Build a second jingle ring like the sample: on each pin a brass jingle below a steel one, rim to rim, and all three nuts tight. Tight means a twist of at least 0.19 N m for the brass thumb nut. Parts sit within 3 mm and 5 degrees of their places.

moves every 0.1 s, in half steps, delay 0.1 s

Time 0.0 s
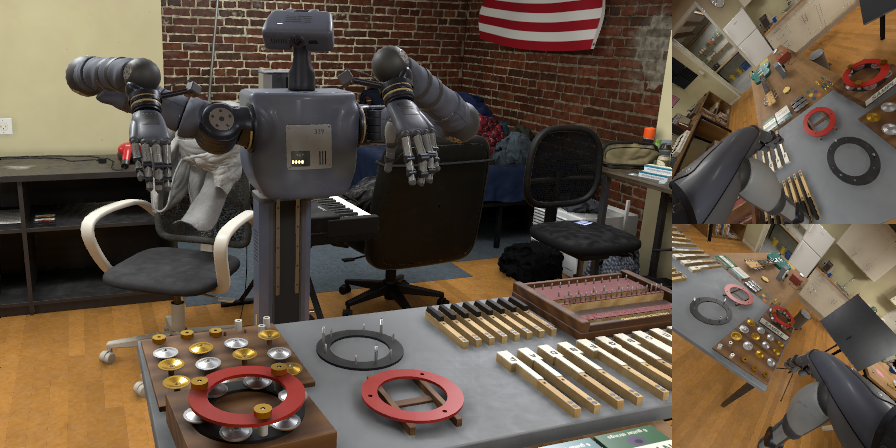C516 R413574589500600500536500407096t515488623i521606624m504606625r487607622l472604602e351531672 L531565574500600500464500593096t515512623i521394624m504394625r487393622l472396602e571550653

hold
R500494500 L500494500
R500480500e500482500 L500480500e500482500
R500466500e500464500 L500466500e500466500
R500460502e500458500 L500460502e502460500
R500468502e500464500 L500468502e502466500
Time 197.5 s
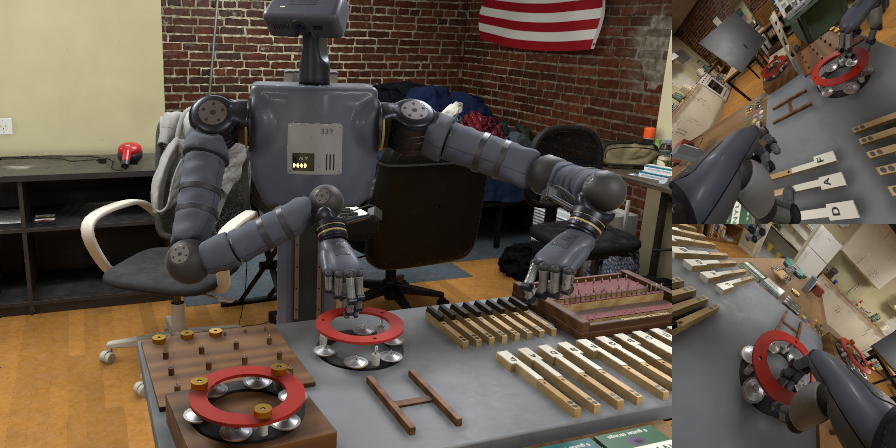C516 R508632567502600493531492405021t515530624i523566625m505566625r490542556l478542551e425618591 L594613534500600500582500557031t516485607i516421608m506456574r491460566l479461559e618574623

hold
R500500500t503533486r500501499
hold
R500500500498498501500
R500500500498496501500
R500500500
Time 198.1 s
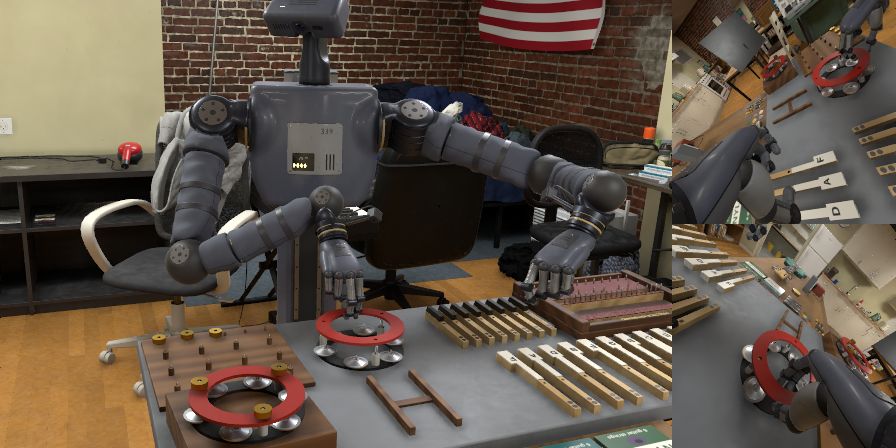C516 R508632567502600492532492405021t514530624i523566625m505566625r490543556l478542551e425618591 L594613534500600500582500557031t516485607i516421608m506456574r491460566l479461559e618574623

R500500500500498500500
R500500500500498500500
hold
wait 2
R500500500
R500502500
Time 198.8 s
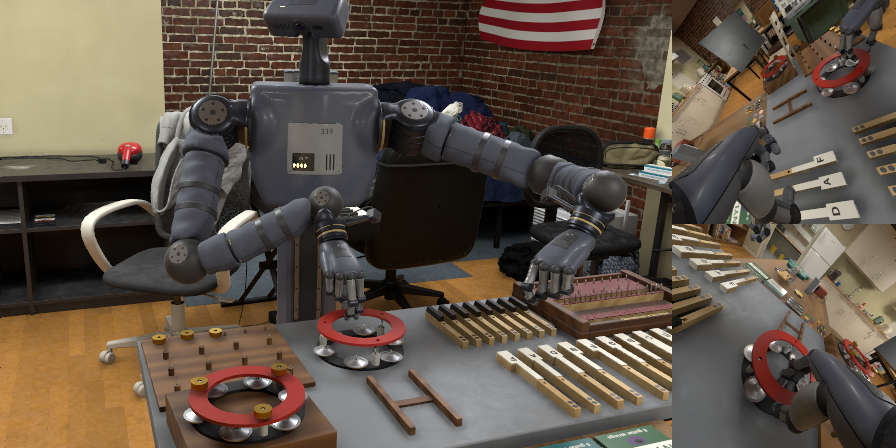C516 R508633567501600493534493406021t514530624i523566625m505566625r490543556l478542551e425618591 L594613534500600500582500557031t516485607i516421608m506456574r491460566l479461559e618574623

R498504501
R498506501
R500508500500502500500
R500508500
R500506500
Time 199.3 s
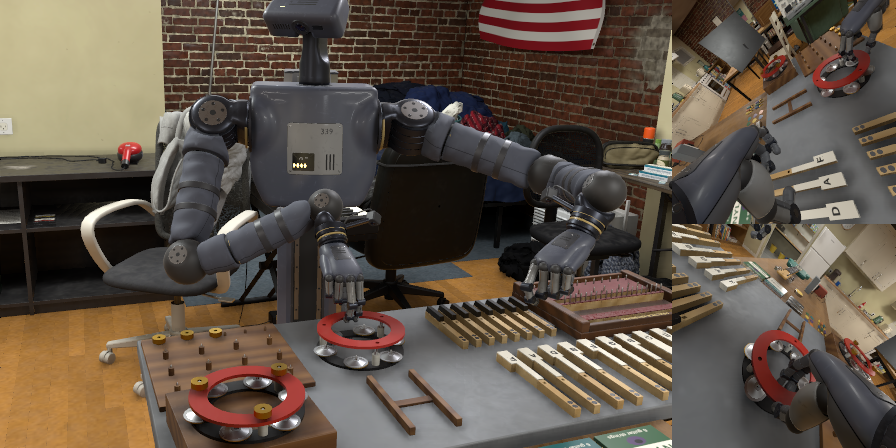C516 R508635567501600493533493406021t514530624i523566625m505566625r490543556l478542551e424619592 L594613534500600500582500557031t516485607i516421608m506456574r491460566l479461559e618574623

hold
hold
hold
R498502501
R500504500
R500508500
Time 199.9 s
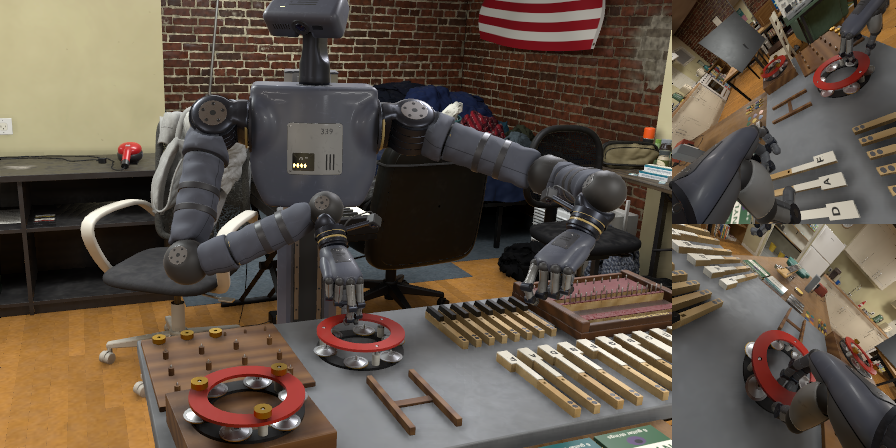C516 R508636567501600493533493406021t514530624i523565625m505566625r490543556l478542551e424619592 L594613534500600500582500557031t516485607i516421608m506456574r491460566l479461559e618574623

R501510502
R498508501
R500506500
hold
hold
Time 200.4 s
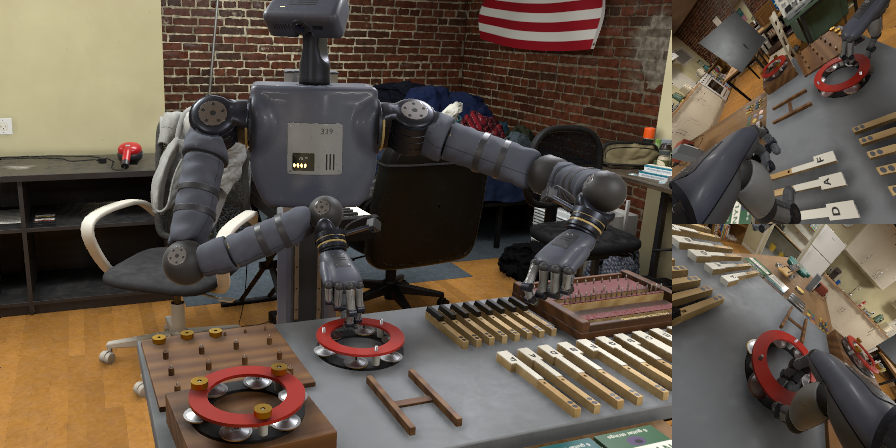C516 R508638567501600493533493406021t514530624i523565625m505566625r490543556l478542551e423619593 L594613534500600500582500557031t516485607i516421608m506456574r491460566l479461559e618574623

hold
Rt502517494i499491497m501491496
Rt501500500i500499500m500499500
Rt500499500i500501500m500501500
Rt500498500i500503500m499503500
R498500501t500497500i500504500m499504500
Rt500494500i500506500m500506500r500499502l500499501
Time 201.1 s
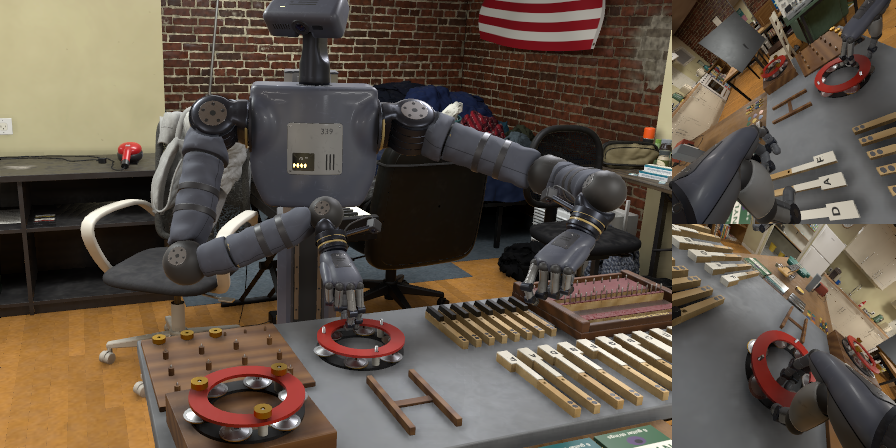C516 R508638567501600493533493406026t514527624i523568625m505568625r490543556l478542551e423619593 L594613534500600500582500557031t516485607i516421608m506456574r491460566l479461559e618574623

Ri501503500m501503500r500498506l500500503
Rt501496500r500499504l500499504
R500494500r500499503l501497504
R500480500r500499505l501498505
R496464500500498500500e504488483
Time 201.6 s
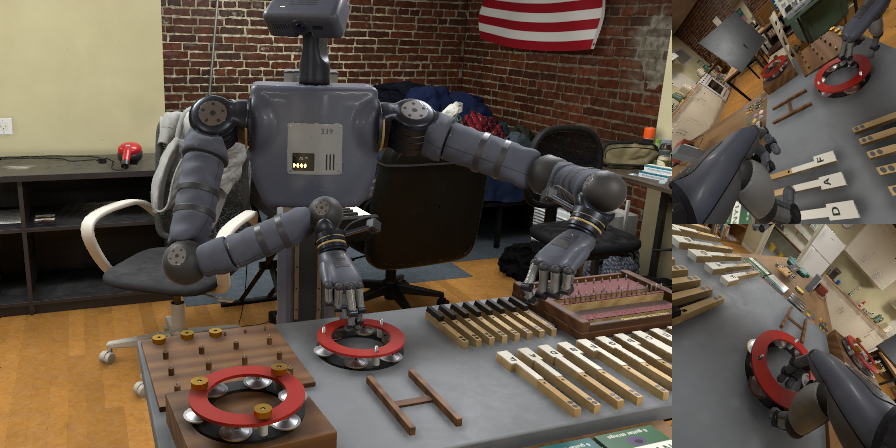C516 R508638567501600493533493406036t515521624i524572625m506572625r490541560l478540555e423619593 L594613534500600500582500557031t516485607i516421608m506456574r491460566l479461559e618574623

R486450497500496500500r500500504e497482477
R465450493503492501500l500500501e474480480
R439462489505486502500e441478488
R418476487505480502500
R406484483507476501500l501500501
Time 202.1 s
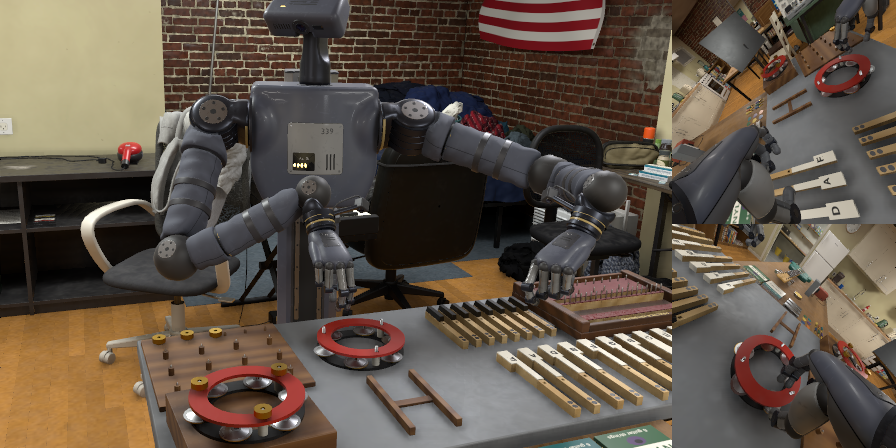C516 R501627566501600494539494408036t515521624i524572625m506572625r490540566l478539559e417615589 L594613534500600500582500557031t516485607i516421608m506456574r491460566l479461559e618574623

R402490483507474501500
R400496484505474502500
R400502484505476502500
R399506482503476501500
R399510482502476499500
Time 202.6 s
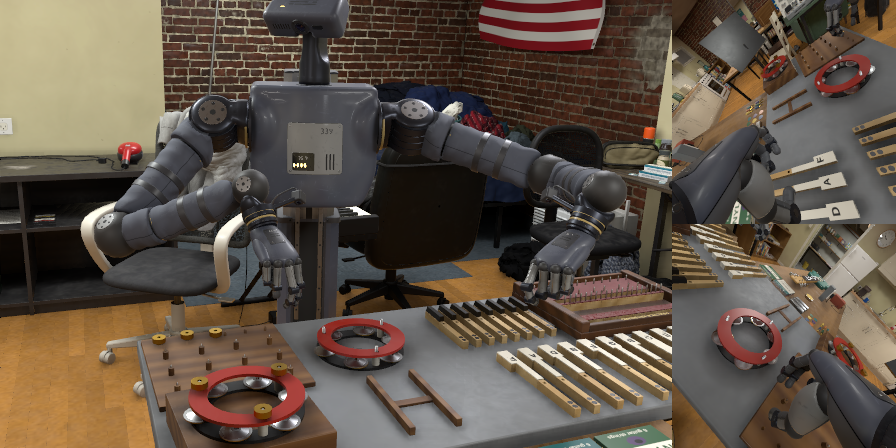C516 R471625561500600500561500421036t515521624i524572625m506572625r490540566l479539560e378601600 L594613534500600500582500557031t516485607i516421608m506456574r491460566l479461559e618574623

R400514484500476500500
R409518484500478500500
R423522487500480500500
R446522490500486500500
R470520495500492500500
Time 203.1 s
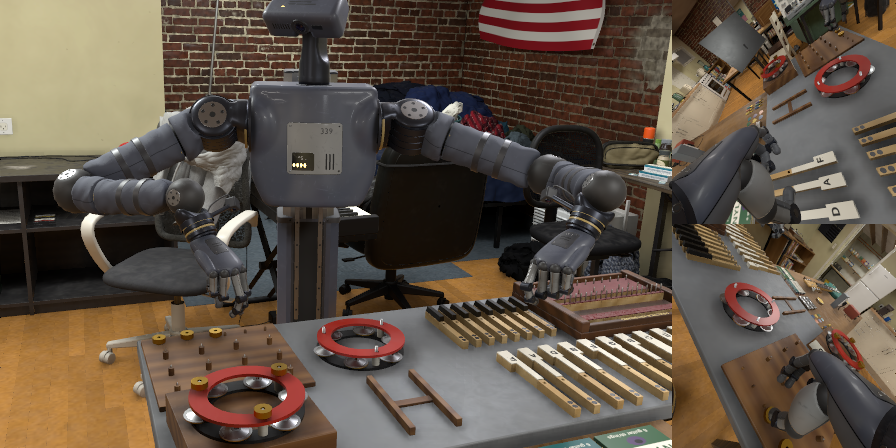C516 R447629557500600500576500435036t515521624i524572625m506572625r490540566l479539560e360584614 L594613534500600500582500557031t516485607i516421608m506456574r491460566l479461559e618574623

R486514497
R496508500
hold
hold
hold
R500504500t500501500m500499499
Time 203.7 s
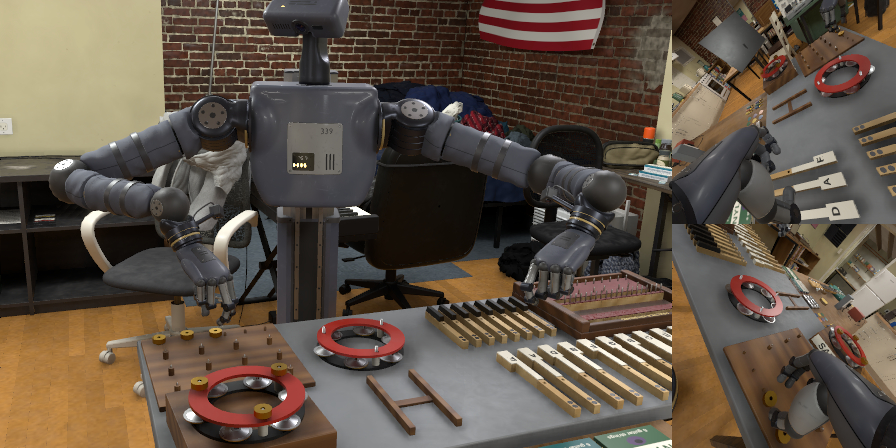C516 R444632556500600500578500437036t515521624i524572625m506572625r490540566l479539560e359583616 L594613534500600500582500557031t516485607i516421608m506456574r491460566l479461559e618574623

R500510500t501508499i500496500m500496499r500500499l500500498
R503518501t500502500i500499500m500499500r501500500l500500499
R503524501t501509498i499495499m500495499r500500498l500500499
R501526502t499497501i500501500m501501501r500500501l500500501
R500524500
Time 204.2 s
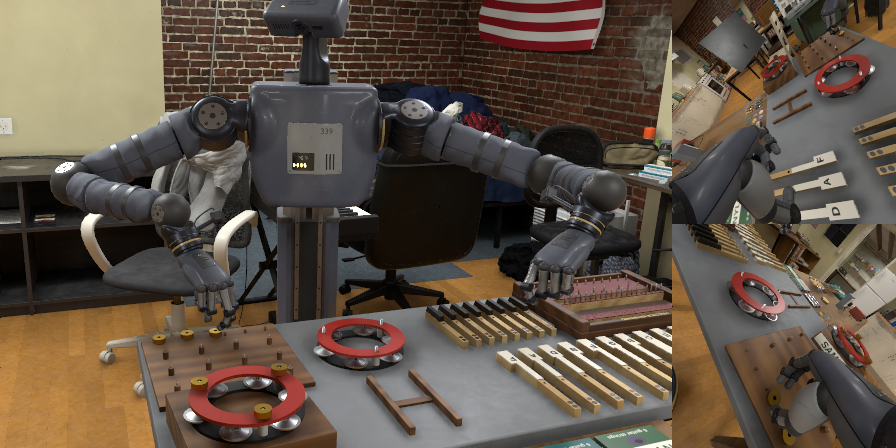C516 R445636557500600500578500437026t516528623i523568625m506568624r490540565l479539559e359585616 L594613534500600500582500557031t516485607i516421608m506456574r491460566l479461559e618574623

R500518500
R500510500m500501500
R500504500
hold
hold
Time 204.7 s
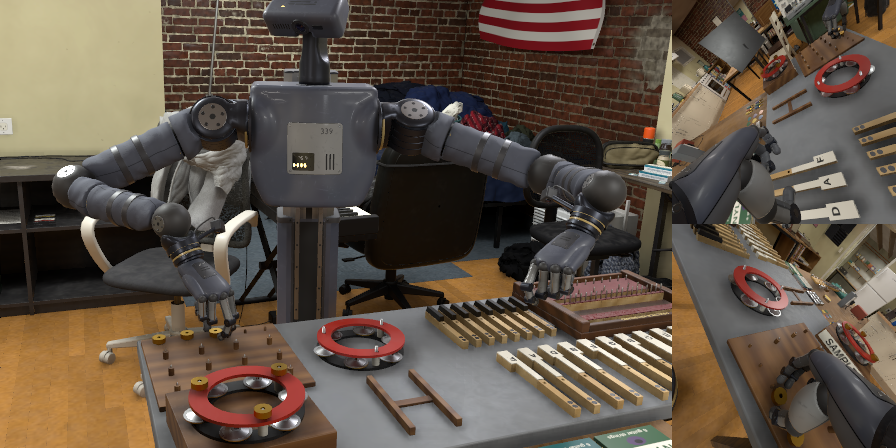C516 R445640556500600500578500437033t515523625i524571625m507571625r490540566l479539560e360586616 L594613534500600500582500557031t516485607i516421608m506456574r491460566l479461559e618574623

Rt500505500i500497500m500496500
R498500501t500506500i500490500m500490500
Rm500495500
Rt500505500i500495500m500494500
Rt500500499m500499500
Rt501505499i500498499m500497499r500500499
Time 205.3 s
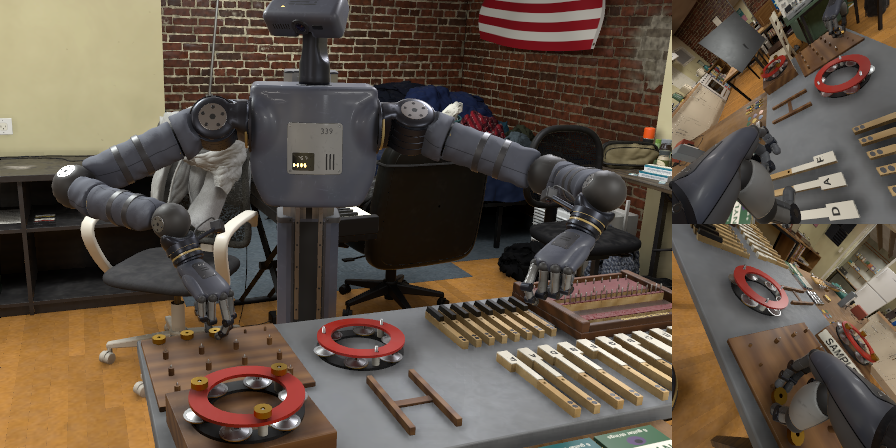C516 R444640556500600500578500437020t515528625i524563626m507563626r490540566l479539560e360586617 L594613534500600500582500557031t516485607i516421608m506456574r491460566l479461559e618574623

Rt501509498i499496499m500496498r500500497l500500498
Rt501512497i499495498m499495498l501500497
Rr500500497
Rt501511497i499493498m500494498r500500497l501501497
R501498502r500500497
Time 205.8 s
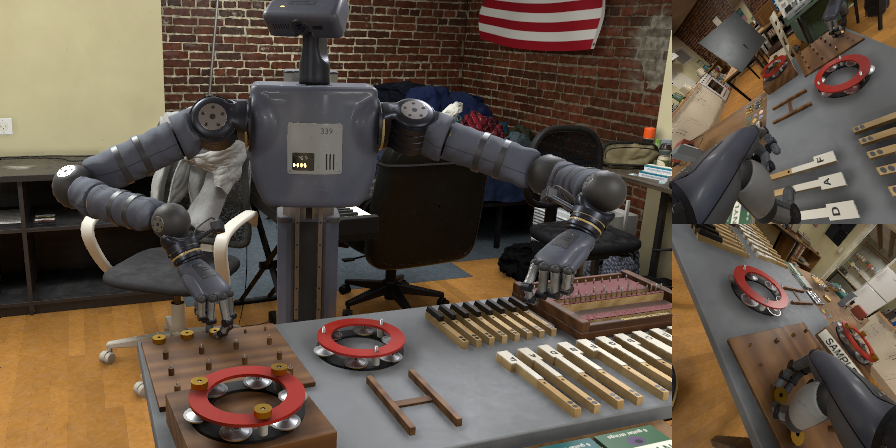C516 R444640556500600500578500437017t515530624i524563625m506562625r490540563l479539557e360586617 L594613534500600500582500557031t516485607i516421608m506456574r491460566l479461559e618574623

R501494502r500500497l500500498
R500490500r500500497l500500498
hold
Rr500501497l500501498
hold
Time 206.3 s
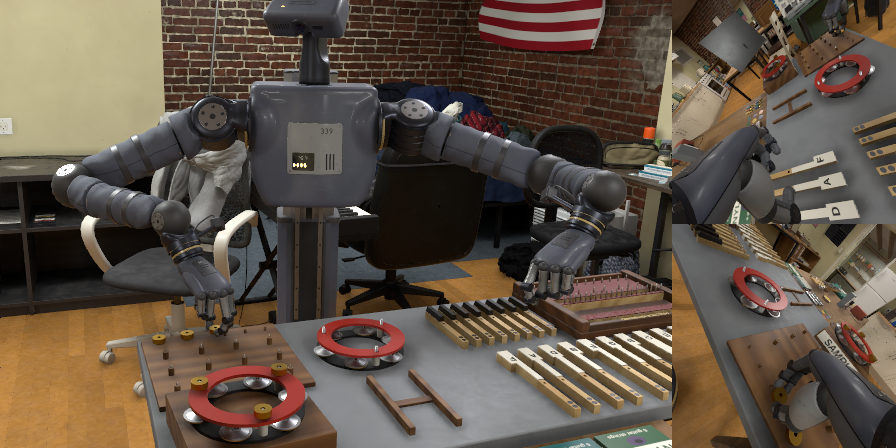C516 R444638557500600500578500437017t515530624i524562625m507562625r490540558l479540553e360585616 L594613534500600500582500557031t516485607i516421608m506456574r491460566l479461559e618574623

hold
R500488500r499501499l500501499
R500474500502498499500
R508458499
R519448499500494500500r500502499
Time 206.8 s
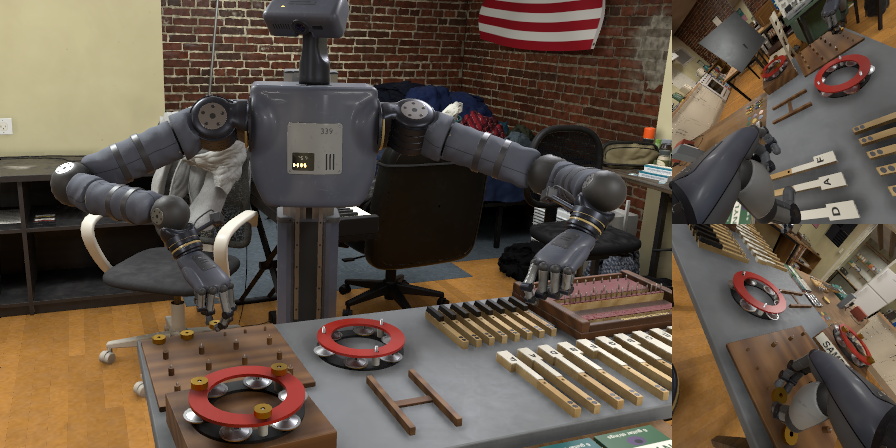C516 R445633556500600500578500438017t515530624i524562625m507561625r490542556l478541551e359584615 L594613534500600500582500557031t516485607i516421608m506456574r491460566l479461559e618574623

R540452498500488500500
R564464497500482500500e538526445
R582478494500476500500
R593488494500472500500
R597496494500470500500
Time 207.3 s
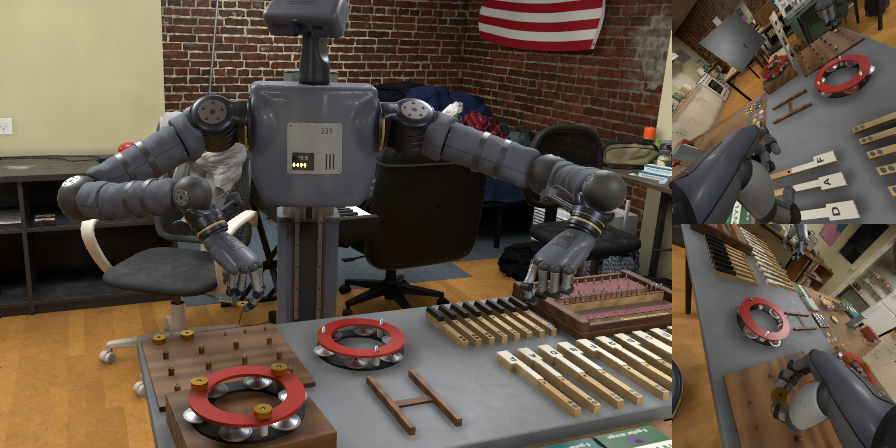C516 R460625555500600500587500451017t515530624i524562625m507561625r490543556l478541551e367589604 L594613534500600500582500557031t516485607i516421608m506456574r491460566l479461559e618574623

R597502494497470499500
R595508495497472499500
R594512495497472499500
R585516495497474499500
R572518496497478499500
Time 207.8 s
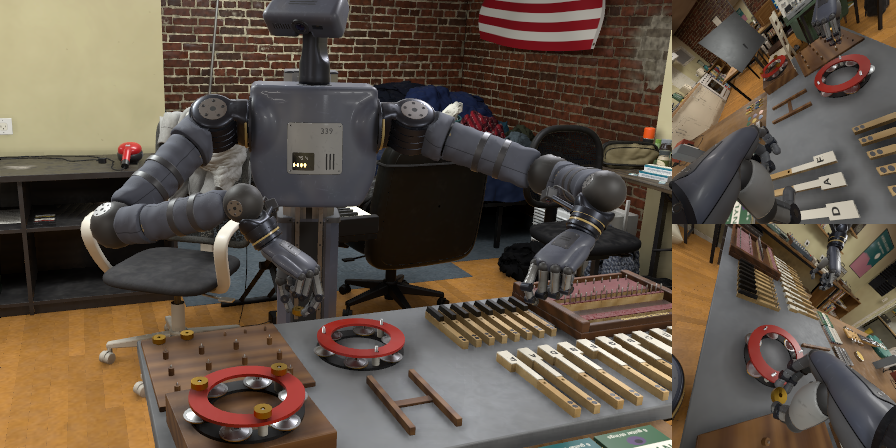C516 R489627554500600499598500479017t515530624i524562625m507561625r490543556l478541551e393599585 L594613534500600500582500557031t516485607i516421608m506456574r491460566l479461559e618574623

R549514499497486499500
R528510499497492499500
R511506500
hold
hold
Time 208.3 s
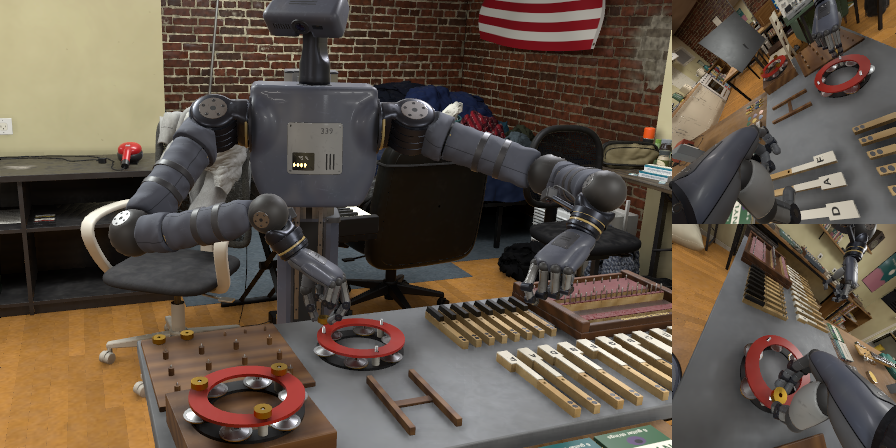C516 R496630553501600497599499486017t515530624i524562625m507561625r490543556l478541551e400601582 L594613534500600500582500557031t516485607i516421608m506456574r491460566l479461559e618574623

hold
R500500500501500497500
hold
R499504498504500498500
R499506498504500498500
R499510498504500498500
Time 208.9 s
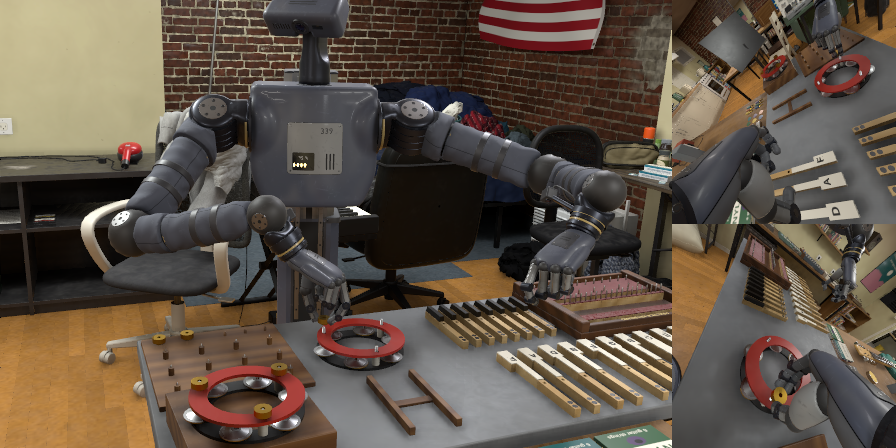C516 R496630553502600499599498486017t515530624i524562625m507561625r490543556l478541551e400601583 L594613534500600500582500557031t516485607i516421608m506456574r491460566l479461559e618574623

R498512501
R498512501
R500510500
hold
hold
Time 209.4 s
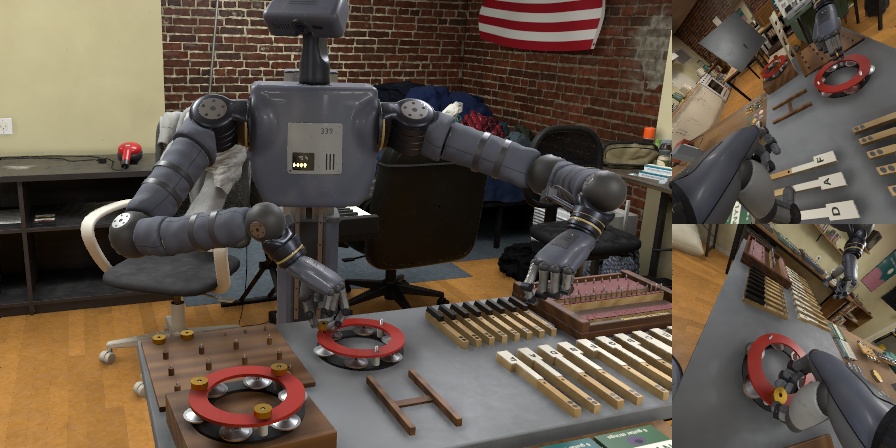C516 R496633553503600501599497486017t515530624i524562625m507561625r490543556l478541551e400602584 L594613534500600500582500557031t516485607i516421608m506456574r491460566l479461559e618574623

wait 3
Rt500505499i499496499m500498499
Rt500501500i500500501m500499500
Rt500499500i500502500m500502500
Rt500497500i500503500m500503500
Rt500496499i500504499m500504499
Rt500496500i500505500m500506500r500499502l500499502
Rt500498500r500497503l500499504
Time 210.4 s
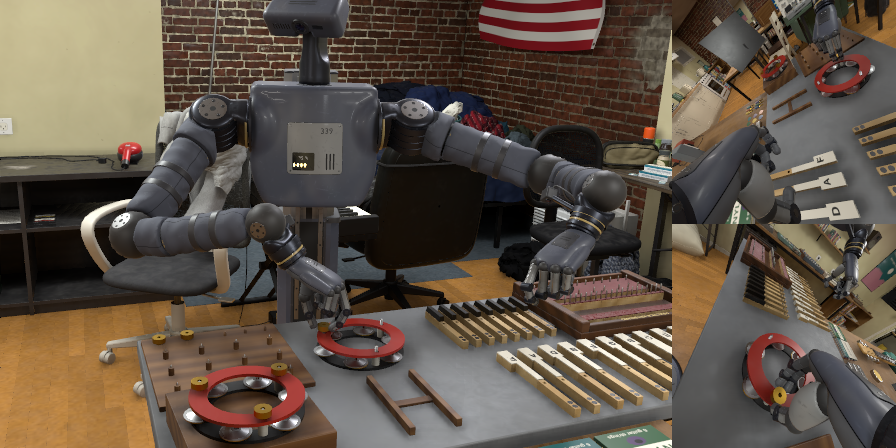C516 R496633553503600500599497486025t515526624i524566625m507565625r490543556l478541551e400602584 L594613534500600500582500557031t516485607i516421608m506456574r491460566l479461559e618574623

Rr500499505l500499503
R498494501r500499503l501499505
R496482502
R485472500500506500500r500499505l501499504
R468466501500514500500l500500502
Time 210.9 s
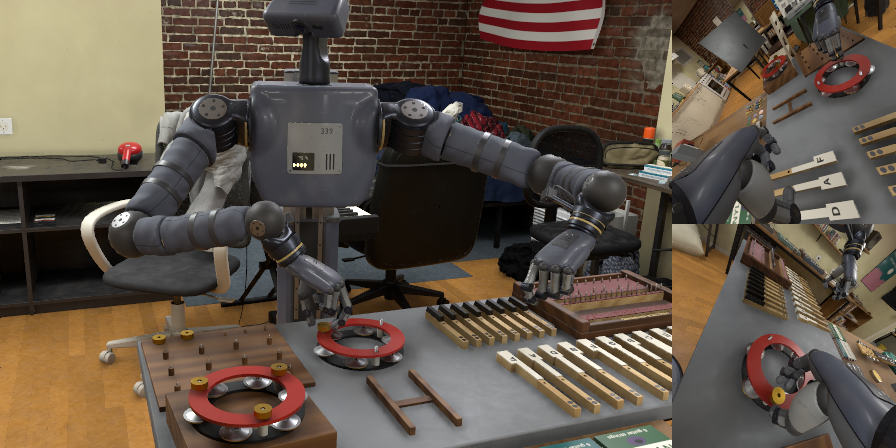C516 R496631553503600500599497486030t515525624i524569626m507569625r490541561l479539558e398601583 L594613534500600500582500557031t516485607i516421608m506456574r491460566l479461559e618574623

R446468501501522502500r500500504
R425480501501530502500
R411488500501534502500
R407490500501536502500
R407494500500536504500
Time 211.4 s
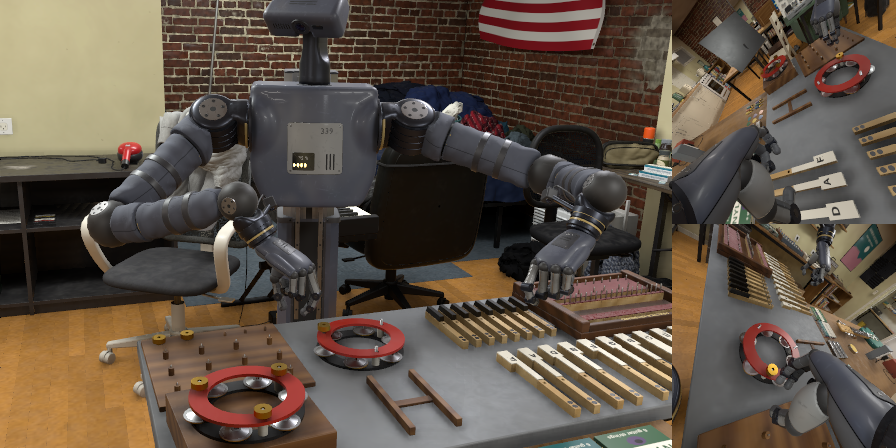C516 R480625553502600500593498464030t515525624i524569626m507569625r490540566l478539559e385597590 L594613534500600500582500557031t516485607i516421608m506456574r491460566l479461559e618574623

R409498501502536504500
R409504501501536502500
R409508499500536500500
R407512500500536500500
R407514500500538500500
